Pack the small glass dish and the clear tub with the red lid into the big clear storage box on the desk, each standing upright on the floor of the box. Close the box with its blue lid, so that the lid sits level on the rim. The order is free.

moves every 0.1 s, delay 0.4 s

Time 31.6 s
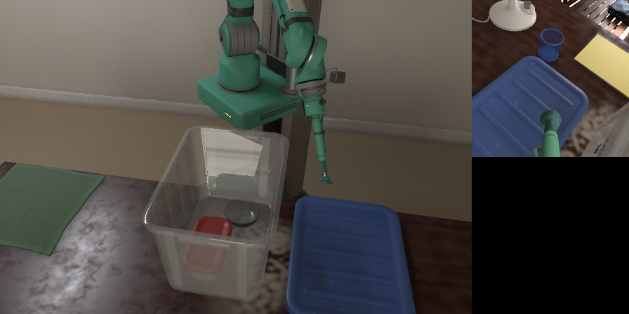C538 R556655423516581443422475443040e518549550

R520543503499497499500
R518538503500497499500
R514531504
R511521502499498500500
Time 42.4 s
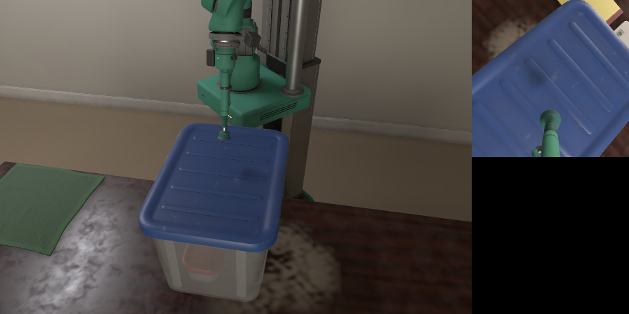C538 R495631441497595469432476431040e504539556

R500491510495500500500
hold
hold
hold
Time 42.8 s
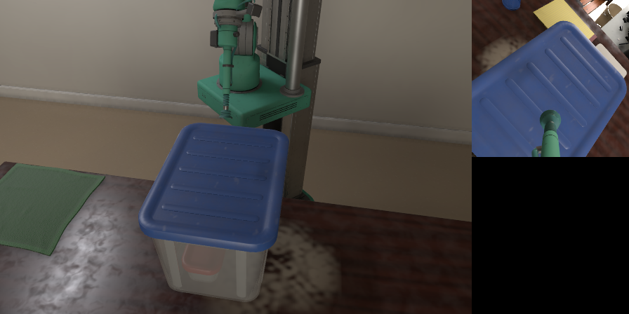C538 R496623449496586449432461438040e506534579

hold
hold
hold
hold
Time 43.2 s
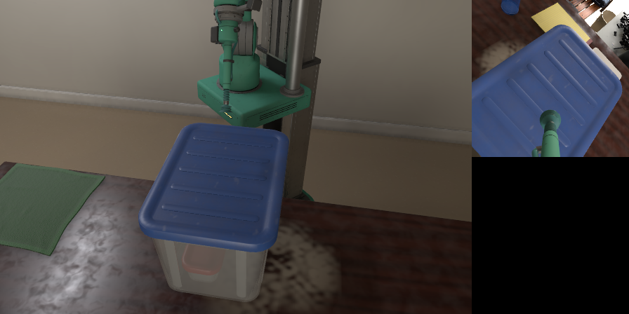C538 R496621451496585447432459439040e506534585

hold
hold
hold
hold
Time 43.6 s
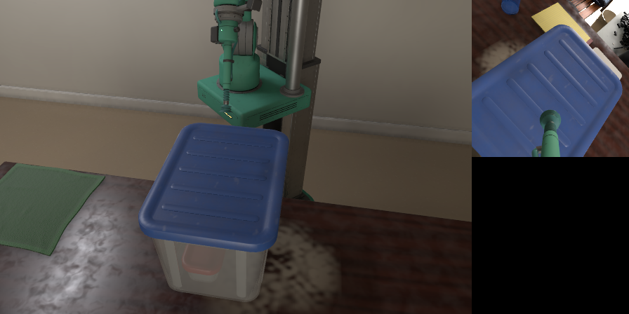C538 R496621451496585447433459439040e506534585

hold
hold
hold
hold
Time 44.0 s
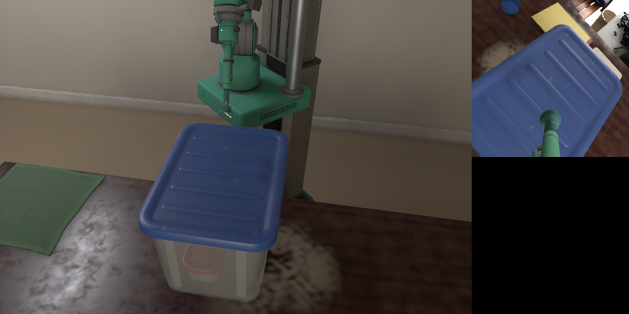C538 R496621451496585447433459439040e506534585

done
